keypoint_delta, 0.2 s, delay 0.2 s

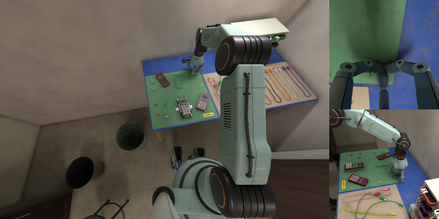R 205 615 577, 0 100 0, 27 0 96, 11, tips 0 -13 133, 12 7 132, -12 7 132. Base. Camera 619, 0 91 41, 100 0 0

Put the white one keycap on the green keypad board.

R500500500503500511497500489t500503500i497498499m504498499 B500500500
